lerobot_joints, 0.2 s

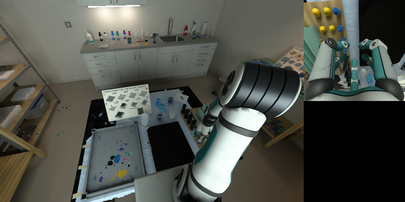R joints 41 15 133 0 32 -74, 343 -246 186, 0 0 -100, 85 53 0, 46, tips 0 -33 146, 29 -9 146, 18 24 147, -18 24 147, -28 -9 146. Torso joints 724. Base. Camera 21 167 915, 70 -16 -70, -23 -97 0
{"j1.pos": 41.2, "j2.pos": 15.1, "j3.pos": 133.3, "j4.pos": 0.4, "j5.pos": 31.8, "j6.pos": -73.8, "grip.pos": 29, "thumb_x.pos": 0.0, "thumb_y.pos": -33.0, "thumb_z.pos": 146.5, "index_x.pos": 28.6, "index_y.pos": -9.4, "index_z.pos": 146.2, "middle_x.pos": 17.6, "middle_y.pos": 24.2, "middle_z.pos": 146.5, "ring_x.pos": -17.7, "ring_y.pos": 24.2, "ring_z.pos": 146.5, "little_x.pos": -28.3, "little_y.pos": -9.4, "little_z.pos": 146.2, "t1.pos": 724.4, "forward.pos": 0.0, "left.pos": 0.0, "turn_left.pos": 0.0}

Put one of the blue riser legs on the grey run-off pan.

{"j1.pos": 44.2, "j2.pos": 15.1, "j3.pos": 134.4, "j4.pos": -0.1, "j5.pos": 30.5, "j6.pos": -69.4, "grip.pos": 27, "thumb_x.pos": 0.0, "thumb_y.pos": -31.2, "thumb_z.pos": 146.3, "index_x.pos": 27.8, "index_y.pos": -9.4, "index_z.pos": 146.3, "middle_x.pos": 16.9, "middle_y.pos": 23.4, "middle_z.pos": 146.7, "ring_x.pos": -16.9, "ring_y.pos": 23.4, "ring_z.pos": 146.7, "little_x.pos": -27.5, "little_y.pos": -9.4, "little_z.pos": 146.3, "t1.pos": 724.4, "forward.pos": 0.0, "left.pos": 0.0, "turn_left.pos": 0.0}
